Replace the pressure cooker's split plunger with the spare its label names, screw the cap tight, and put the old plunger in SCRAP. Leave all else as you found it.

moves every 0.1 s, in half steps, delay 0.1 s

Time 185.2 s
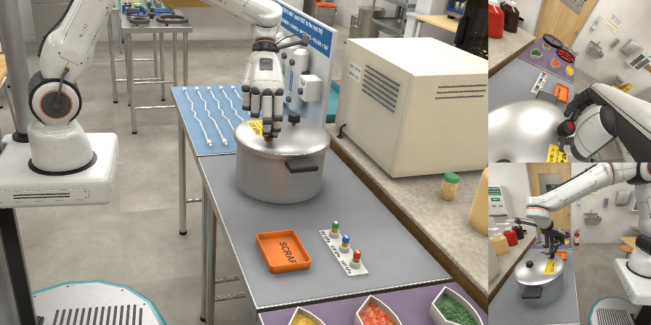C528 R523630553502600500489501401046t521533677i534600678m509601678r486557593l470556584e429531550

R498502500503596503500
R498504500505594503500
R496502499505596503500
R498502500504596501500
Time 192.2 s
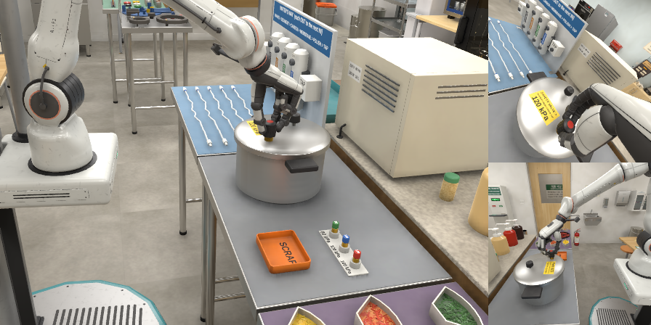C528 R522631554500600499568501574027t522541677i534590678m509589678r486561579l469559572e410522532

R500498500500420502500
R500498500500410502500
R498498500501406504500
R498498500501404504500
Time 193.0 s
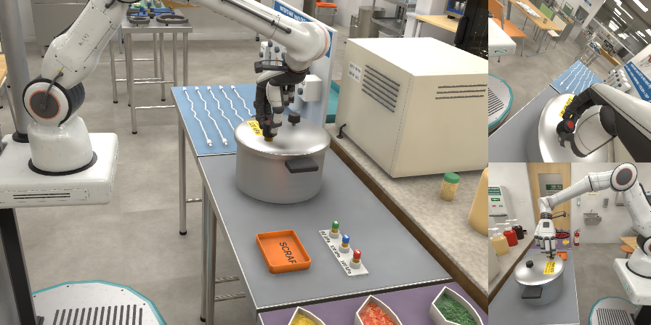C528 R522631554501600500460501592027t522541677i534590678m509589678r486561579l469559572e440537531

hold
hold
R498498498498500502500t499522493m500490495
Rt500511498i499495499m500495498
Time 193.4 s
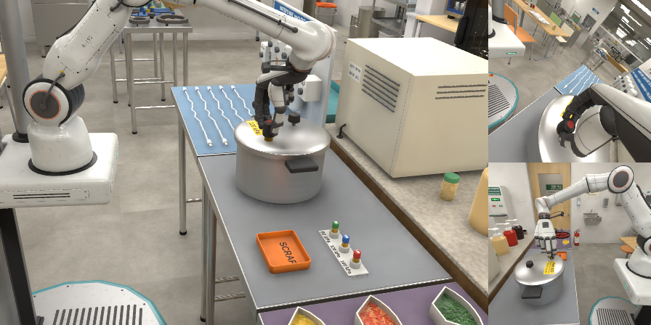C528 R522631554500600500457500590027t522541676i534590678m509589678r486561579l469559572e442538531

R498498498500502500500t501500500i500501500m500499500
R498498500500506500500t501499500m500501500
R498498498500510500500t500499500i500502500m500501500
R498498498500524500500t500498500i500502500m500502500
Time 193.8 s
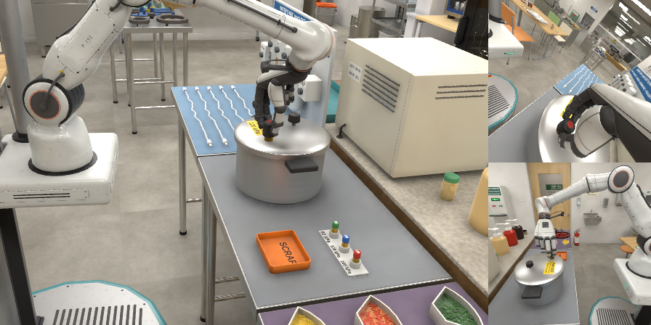C528 R523631554500600499460500592031t522539677i534592678m509591678r486561579l469559572e441537531

R498498498500542500500t500497500i500503500m500503500
R498498498500566500500t500493500i500507500m500510500r500499502l500499502
R498496498502586500500t500495500m500508500r500497509l501497508
R498496498502596498500r500498506l501498505
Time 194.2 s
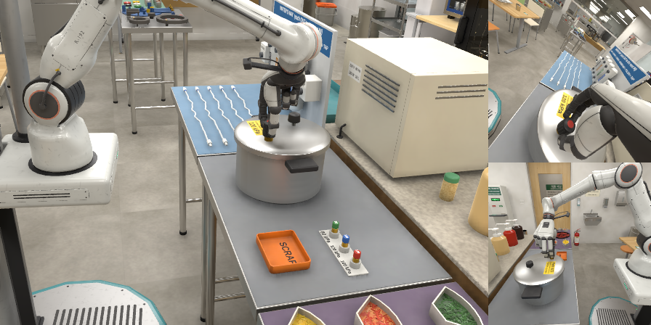C528 R523631554498600499506501600044t522533677i534598678m509600678r486559583l469558575e430530530

R497496497502596498500r500496506l501498508
R497496497501588496500i500501500r500497505l501499506
R498496498499582496500
R496496501499570496500r500500503
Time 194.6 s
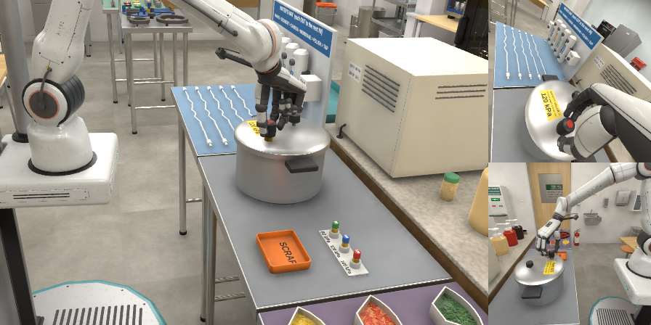C528 R523631554498600500562501579046t521533677i534600678m509600678r486556590l470556583e416524531

R496496501499554496500r500501502
R498496498500546498500r500501502l500500501
R498498498500542498500
R498498500498540498500r500501501
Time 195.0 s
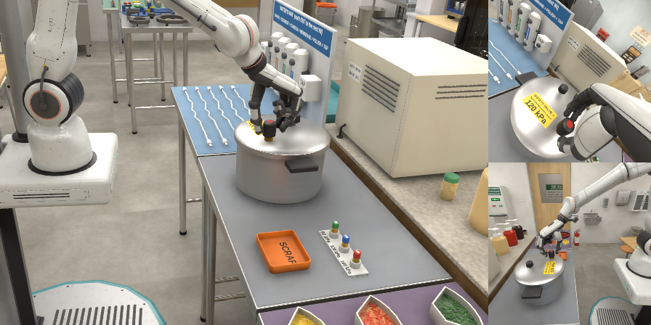C528 R523631554498600501590501543046t522533677i534600678m509600678r486556593l470556585e403520534

R498498500498536498500
R498496500500534498500
R496498499500532498500
R498498500498530500500
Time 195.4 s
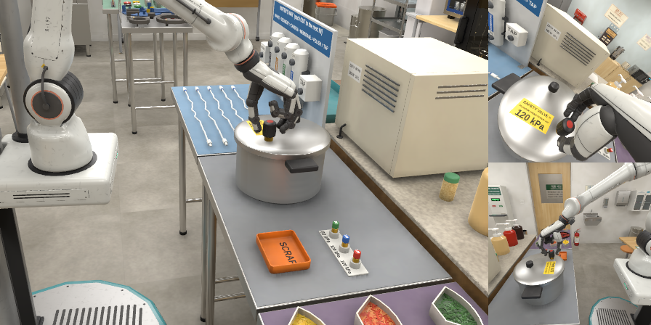C528 R522631554499600501599500517046t522533677i534600678m509600678r486557593l470556585e399520535

R498500500498530500500
R498500500498532500500
R498498500500534500500
R498498498500536500500
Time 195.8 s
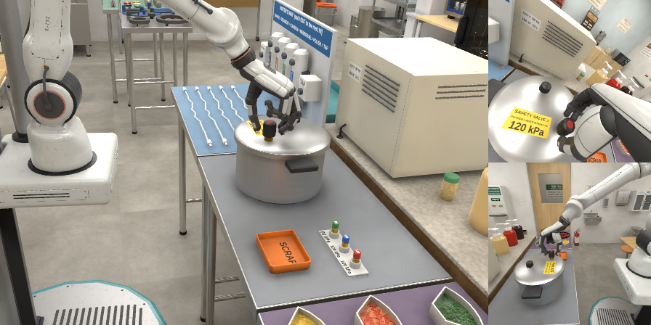C528 R522630554499600502600501492046t522533677i534600678m509600678r486557593l470556585e398520535

R498500498498536500500
R500500500498536500500
R500500500498538500500
R498500498498554500500
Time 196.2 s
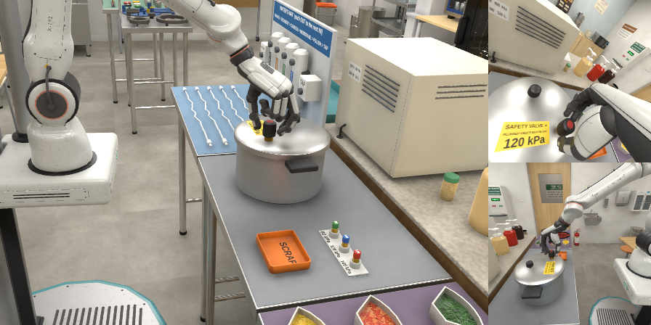C528 R522631554500600502595501468046t522533677i534600678m509600678r486557593l470556585e399520536

R498498498498570500500
R498500500498582502500
R498500500500590502500
R498502500500594502500
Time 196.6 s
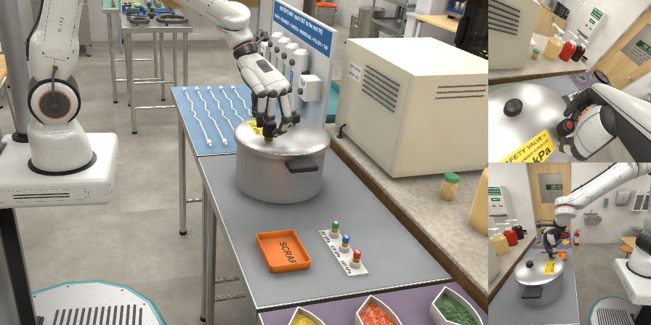C528 R522630554501600502563501423046t522533677i534600678m509600678r486557593l470556585e407521541

R498502500499594504500
R498502502499594504500
R497502503501596504500
R496502501501594504500
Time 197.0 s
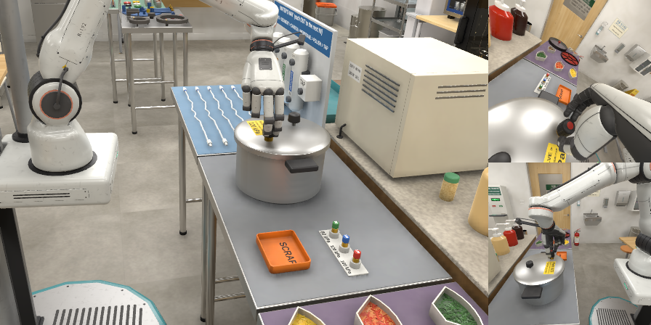C528 R522630554502600500487500401046t522533677i534600678m509600678r486557593l470556585e429531551

R498502500503594503500
R498502500503596503500
R498502500503596503500
R498502500504596501500
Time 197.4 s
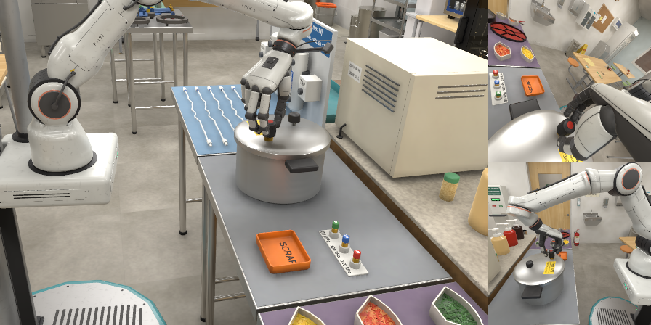C528 R522630554502600498430500428046t522533677i534600678m509600678r486557593l470556585e442541552

R498500500504596501500
R500500498504594501500
R500500498504592501500
R500498498504582501500
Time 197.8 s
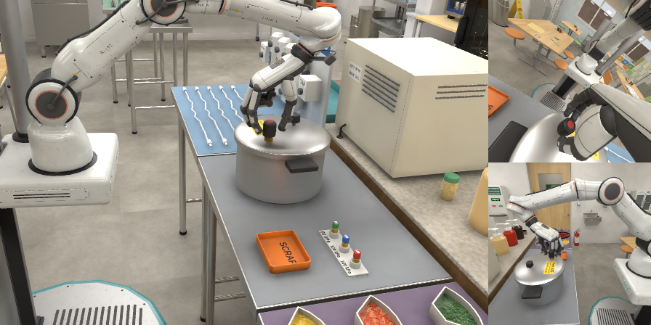C528 R522631554501600497400501502046t522533677i534600678m509600678r486557593l470556585e454550544

R500496500506562499500
R498496500506544499500
R498496500504526499500
R498498500504510499500
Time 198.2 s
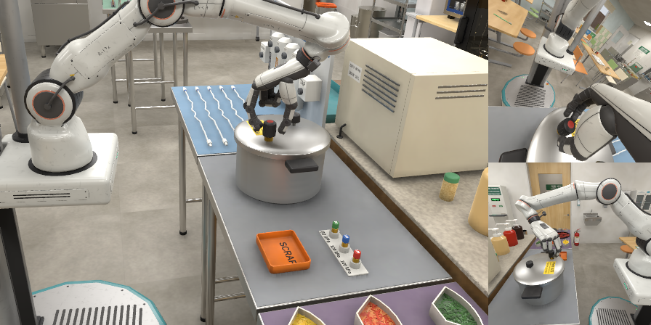C528 R523630554500600498407500537046t522533677i534600678m509600678r486557593l470556585e454549539

hold
hold
Rt500503500i500498500m500497500
Rt500506500i500495500m500494500
hold
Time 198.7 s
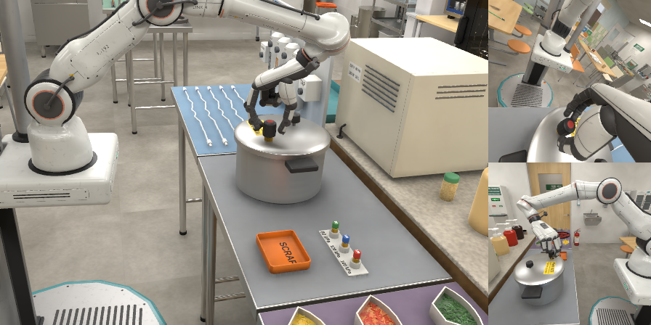C528 R523631554500600499407500538045t522533677i534600678m509600678r486557593l470556585e453549539

Rt500505500i500495500m500494500
Rt500504500i500495500m500494500
Rt500504500i500495500m500494500
Rt499500500i500495500m500494500
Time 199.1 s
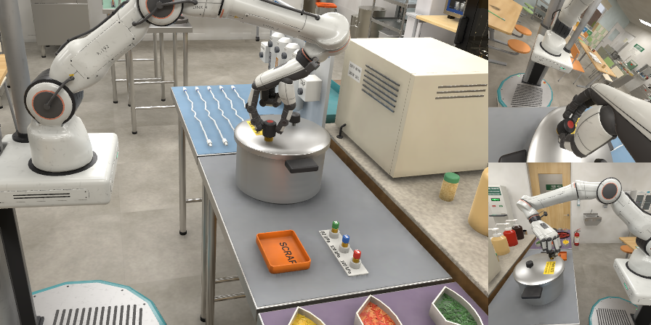C528 R523631554500600499407500538030t522540677i534592678m509591679r486557593l470556585e453549539

Rt500501500i499499500m500498499
Rt500510498i499496499m500495498r500500499l501500498
Rt501520495i498493498m500492496r500500496l501500496
R500498498500498500500t502527491i498488496m499488494
R498498498500484500500t502525492r500500496l501501496
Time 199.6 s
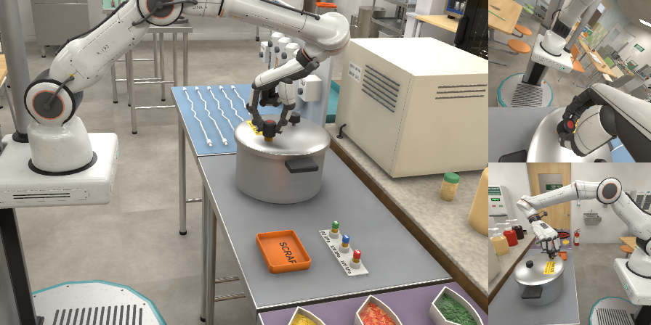C528 R523631554500600499407500537027t522542677i534590678m509589678r486557591l470556582e454549539

R498498498500464498500t502525492i498487496m499486494r500500496l501501496
R496498501500440498500m500487495r500500496
R498498500498420500500r499501496l500501497
R498498500498410500500r499501496l500501497
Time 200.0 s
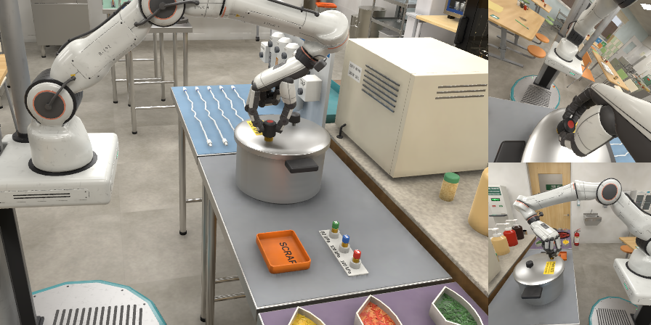C528 R523631554501600500400501504026t522542676i533590678m508589678r487557586l470557578e454550545

R498498498498406498500
R498498498496404499500r500501497l500501497
R498498498496404499500
R498498498498404498500
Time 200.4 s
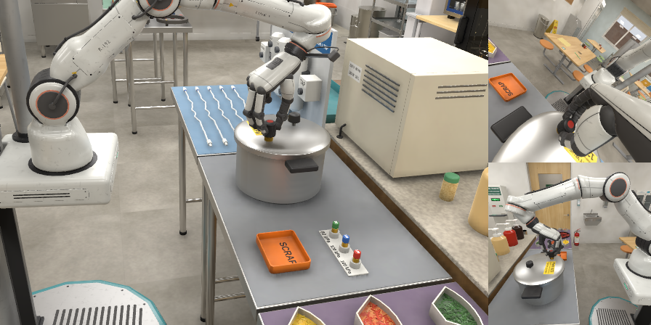C528 R522631554501600500422501437026t522543676i533590678m508589678r486558582l469558574e445543551

R500498498498402498500t501525492r500502498l500501498
R500498498498404498500
R500498498498406498500
R500498498500406498500r499502499
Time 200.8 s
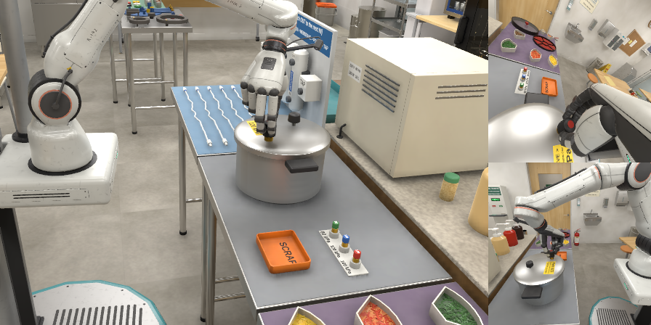C528 R522630554500600501477501403026t522543676i533590678m508589678r486560580l469559572e433534551

R500496498500406498500
R500496498499404496500
R500496500501404496500
R500496500501406496500
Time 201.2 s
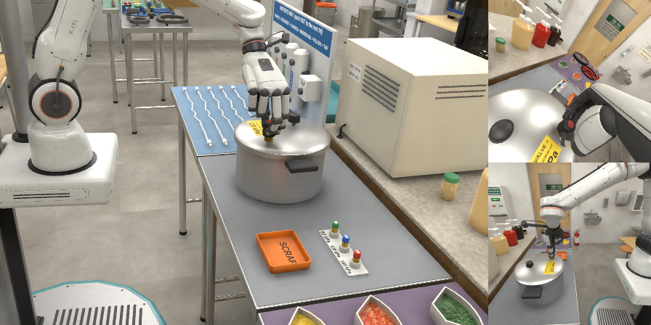C528 R522630554499600500548501412026t522542676i533590678m508589678r486561579l469560572e414524545

R500496498502412498500
R500496498502426498500
R500496500501446496500
R500496500502460498500
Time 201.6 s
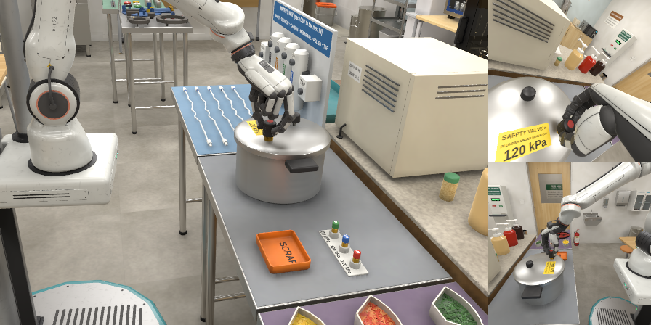C528 R522631554498600500592502461026t522543676i533590678m508589678r486561579l469560572e401520537

R500496500502464500500
R500496500502466500500
R500496500502466498500
R500496500502466498500
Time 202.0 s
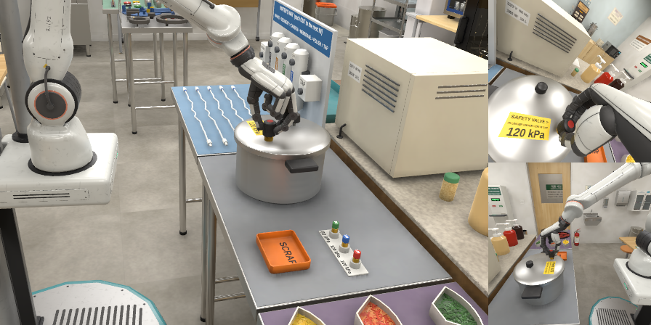C528 R522631554499600500600501493026t522543676i533590678m508589678r486561579l469560572e398520535

R500496500502468500500
R500496500502468500500
R500496498502468500500
R500496500502468500500
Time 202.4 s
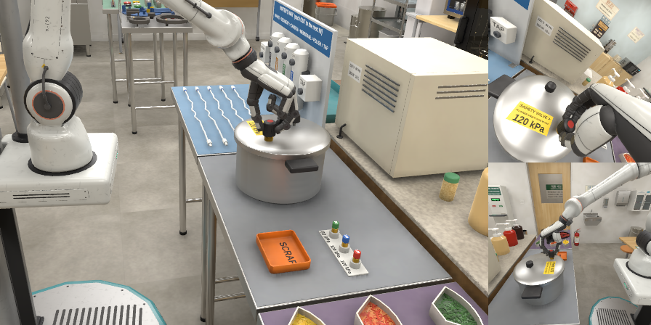C528 R522631554499600500598501518026t522543676i533590678m508589678r486561579l469560572e399520535

R500496500500466500500t500525492
R500496500500462500500
R500496500502458500500
R500496500502456500500
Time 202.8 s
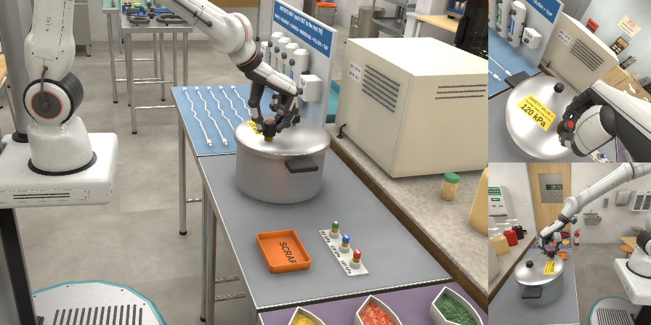C528 R522631554499600500590501545026t521542676i533590678m508589678r486561579l469560572e403520534

R500496500502456500500
R500496500500446500500
R500496498500432500500
R500496498500424502500
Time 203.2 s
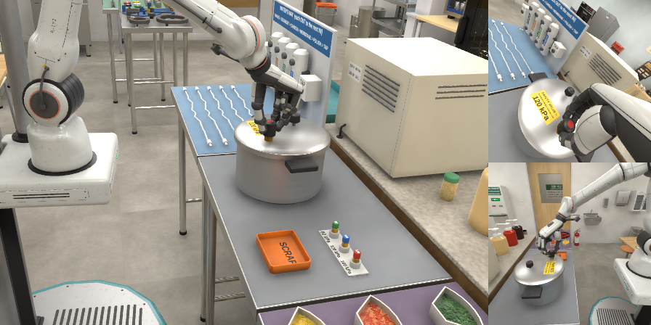C528 R522630554500600499566501575026t521542676i533590678m508588678r486561579l469560572e413523532

R500498498500414502500
R498498498500406502500
R498498498500402502500
R498498498499410504500
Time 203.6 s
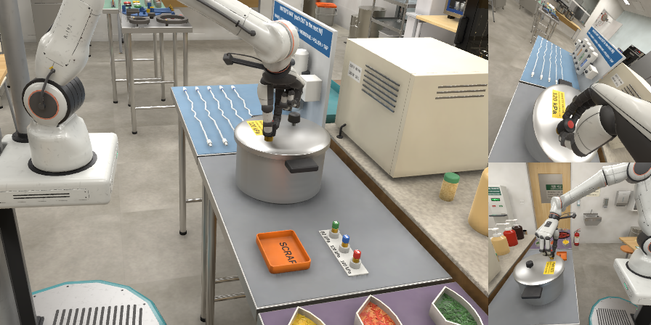C528 R522630554501600499504501600026t522542676i533590678m508589678r486561579l469560572e431531530

R498498498499432504500
R498498498499456504500
R498498498499476504500
R498498498498488502500
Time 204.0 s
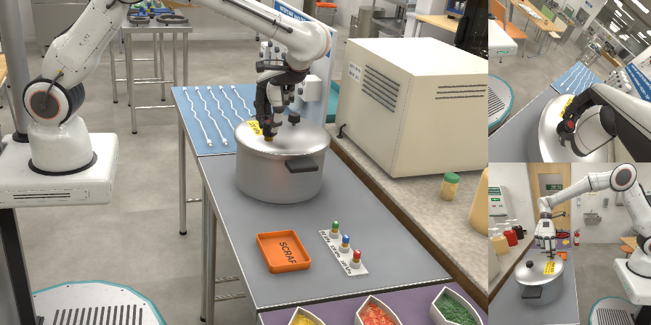C528 R522630554501600500461500592026t522542676i533590678m508589678r486561579l469560572e440537531

hold
hold
hold
hold
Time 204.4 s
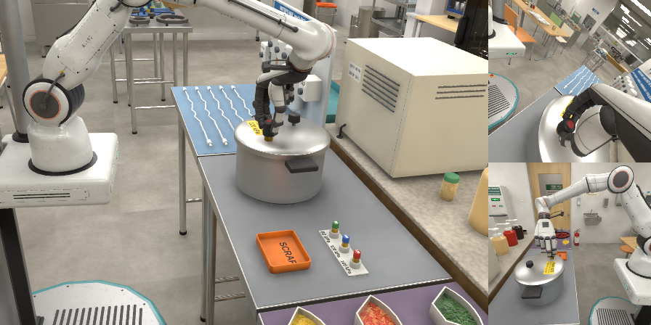C528 R522630554500600500457500590026t521542676i533590678m508589678r486561579l469560572e442538531

hold
hold
R497496497
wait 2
Rt500515496i499493498m500492497
R497498497500502500500t500503500i500499500m500499500
R497498497500504500500t500499500i500501500m500501500
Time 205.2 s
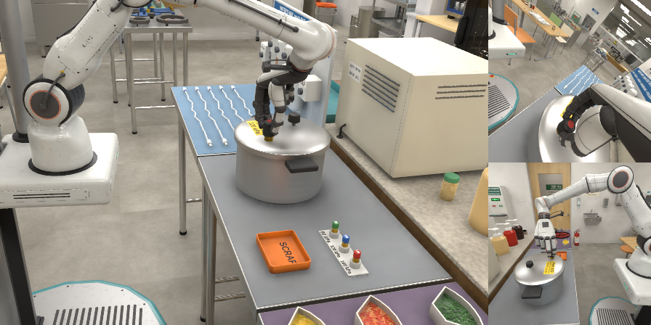C528 R522630554500600500457500590026t521542676i533590678m508589678r486561579l469560572e442538531

R498498498500510500500t500499500i500501500m500501500
R498498498500524500500t500498499i500501499m500501499
R497498497500542500500t500498500i500502500m500502500
R497496497500566500500t501493500i500508500m500508500r500498503l501498503
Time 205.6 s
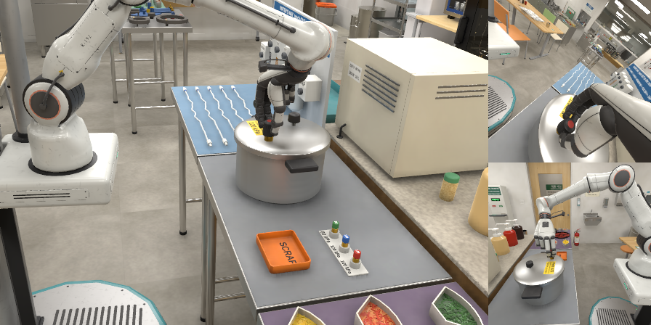C528 R522630554499600499470500595031t521540676i534592678m508592678r486561579l469560572e438535530

R498496498500586498500t501493500i499510500m500510499r500498505l500498505
R498496498502596498500i500506500m500507499r500497510l501497508
R496496499501596496500i500501500m501502500l501498507
R498498498501588496500r500500505l501500504
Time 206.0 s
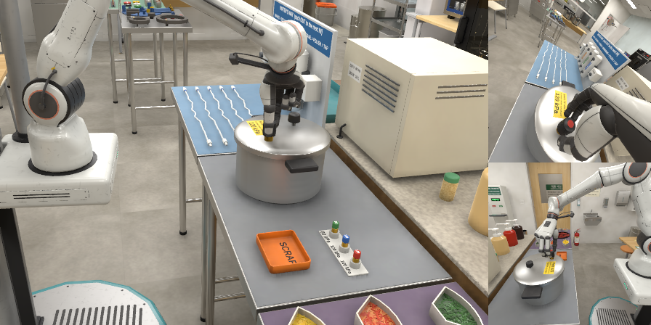C528 R522630554497600500533501594048t521533676i533601678m508602678r486558587l469556579e420525531

R496496499501580496500r500500503l501500502
R496496499499570496500m500499500r500500503l501500503
R496496501499558496500
R498498500500546498500r500499502
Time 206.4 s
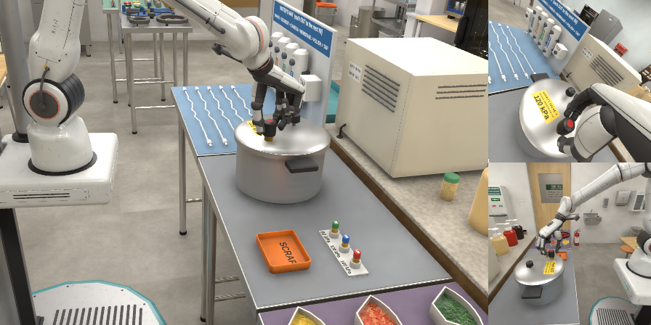C528 R522630554498600501580501561047t521532676i534600678m509601678r486558592l470556583e405521533

R498498498498542498500l500500501
R498498498498540498500
R496498501500538498500
R498498500500534498500
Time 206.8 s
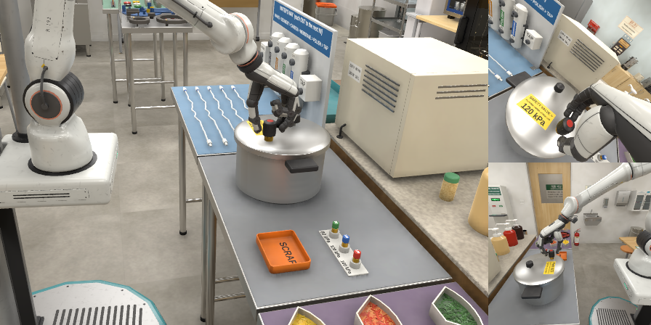C528 R522630553499600501595501532047t521532676i534600678m509600678r486557593l469556584e400520534

R498498500498532500500
R498498500498530500500
R498500500498532500500
R498500500500532500500
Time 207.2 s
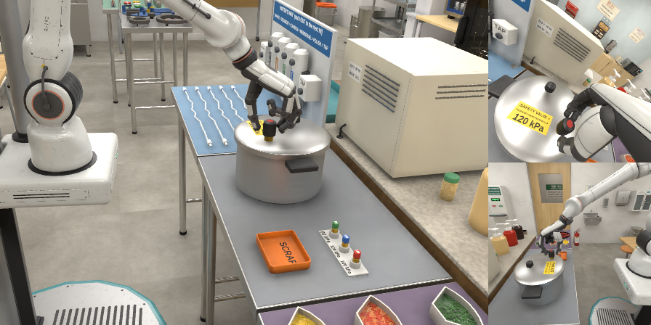C528 R522630554499600501600501508047t521532676i534600678m509600678r486557593l469556584e397520535

R498498500500534498500
R498498500498536500500
R498498500498538500500
R500500500498538500500
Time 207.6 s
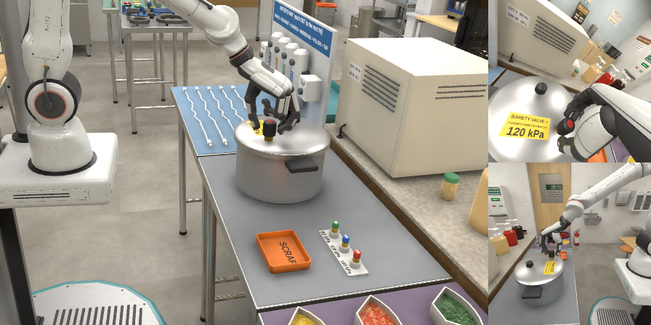C528 R522630554499600502598501481047t521532676i534600678m509600678r486557593l469556584e398520536

R500500498498542500500
R498500498500556500500
R498500500500572500500
R498500500498584502500
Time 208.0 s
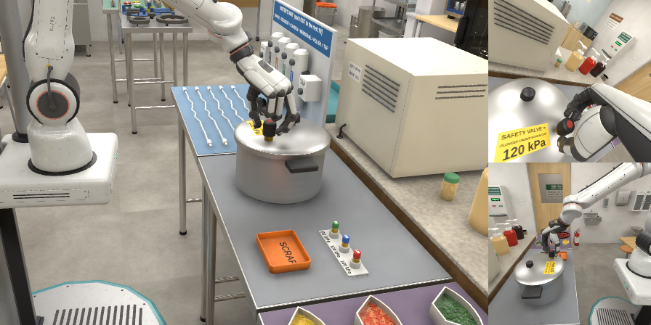C528 R522630554501600502583501445047t521532676i534600678m509600678r486557593l469556584e403521539

R500500500498590502500
R498502502499594504500
R498502502501596504500
R498502502501596504500
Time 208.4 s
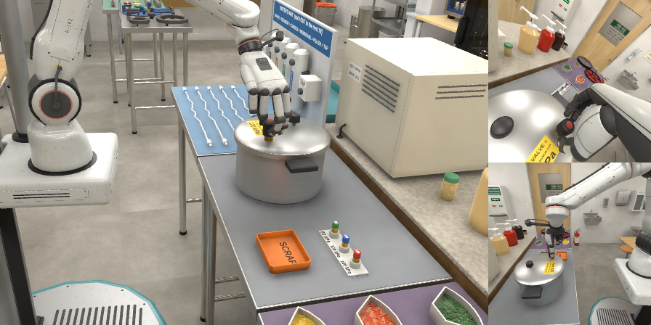C528 R522630554502600501529500404047t521532676i534600678m509600678r486557593l469556584e420526547

R496502501501596504500
R498504500501594504500
R498502500501596504500
R498502500503596503500
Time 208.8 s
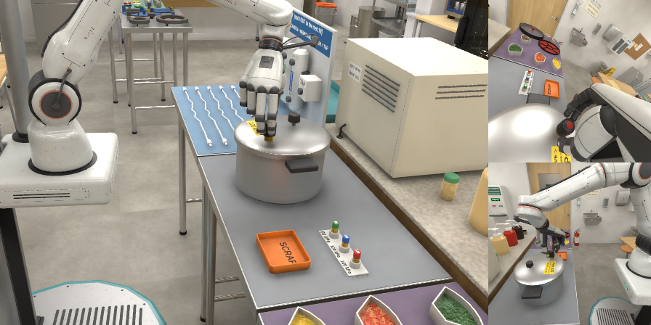C528 R522630554502600499457500410047t521532676i534600678m509600678r486557593l469556584e439538552

R498502500505594503500
R498502498505594503500
R498502498504596501500
R498502500504596501500
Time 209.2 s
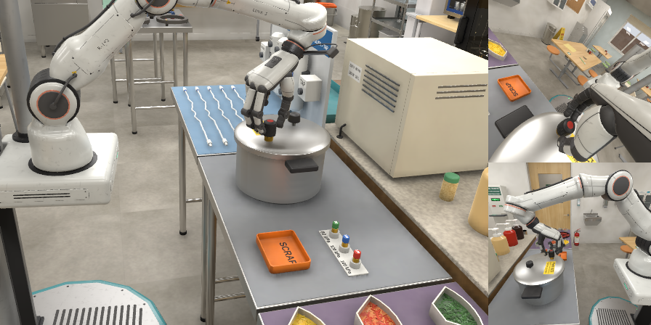C528 R522630554501600498408500461047t521532676i534600678m509600678r486557593l469556584e452548548

R498500500504592501500
R500498498504578501500
R500496500506560499500
R498496500506540499500
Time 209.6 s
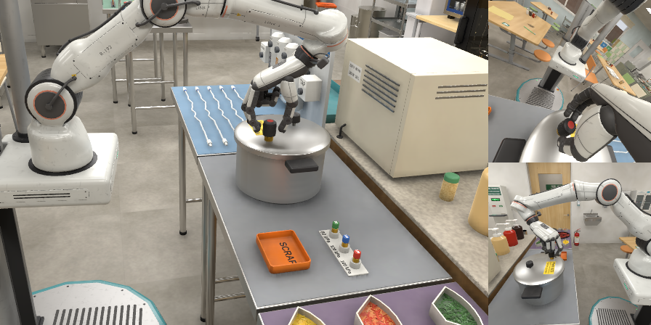C528 R522630554500600497402500518047t521532676i534600678m509600678r486557593l469556584e454550542

R498496500504522499500
R498498500
hold
hold
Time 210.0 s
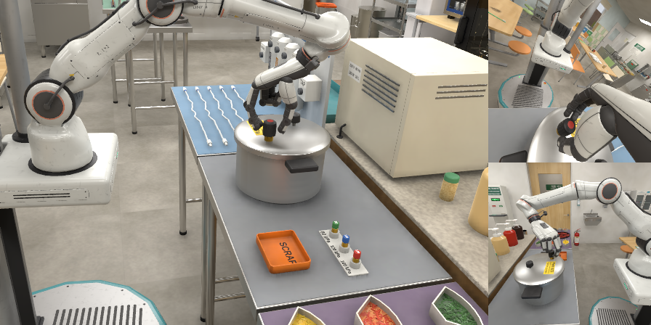C528 R522630554500600498407500538047t521532676i534600678m509600678r486557593l469556584e453549539

hold
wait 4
R500500500t500502500i500497500m500496500
Rt500504500i500495500m500495500
R498498500500502500500m500495500
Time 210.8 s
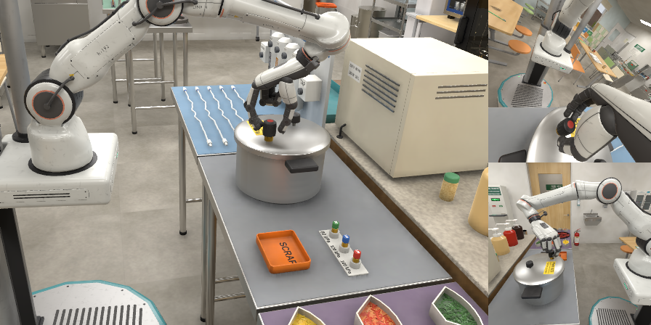C528 R523630554500600499407500537044t522533676i534599678m509598678r486557593l469556584e453549539

Rt500503500i500495500m500495500
Rt500503500i500495500m500495500
Rt500503500i500495500m500495500
Rt500503500i500495500m500494500
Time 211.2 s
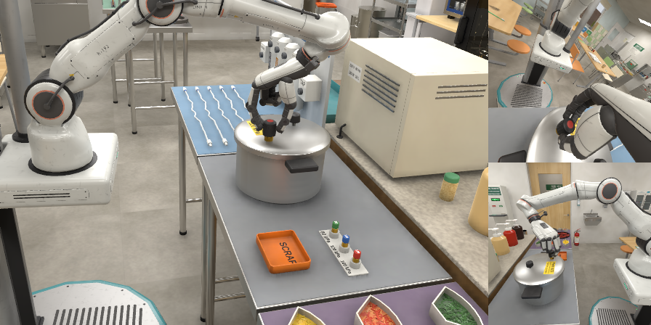C528 R523630554500600499408500538032t522538676i534592678m509591678r486557593l469556584e453549539

Rt500504500i500499500m500494500
Rt500501500i500499500m500499499
Rt500510497i499495498m500496497r500500498l501500498
Rt501518495i499490497m499492496r500500496l501501496
Rt501516496i499491498r500500496
R498498498500494500500t501516496i499491498m499491497r500500496l501501496
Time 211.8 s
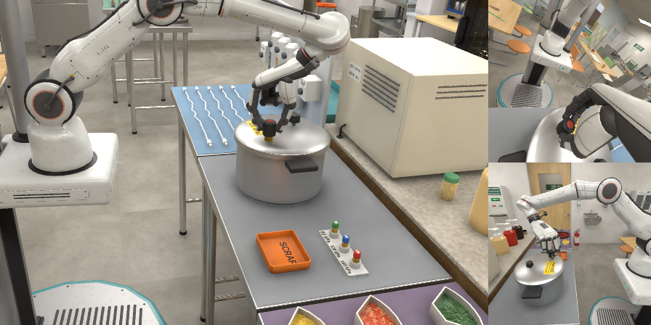C528 R523630554500600499408500538028t522540676i534590678m509589678r486557591l470556582e453549539

R498498498500478498500r500500496l501501497
R498498498500458498500m500492497r500501496l501501497
R498498498500436500500t501517496i498491497r500501496l500501497
R498498498498418500500t502521494i498489496m500490496r500501496l500501497
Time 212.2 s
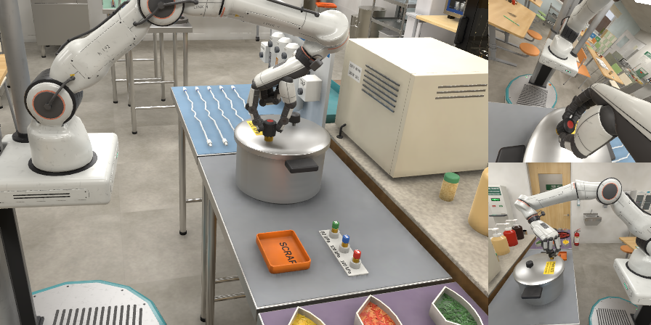C528 R522630554501600499403501522027t521541676i534589678m508588678r486557586l470558578e454549541

R498498498498410498500t502523493i498488496m500489495r500501496l500501497
R498498498498406498500r500501497l500501497
R497498497496406501500r499501497
R499498496496406501500
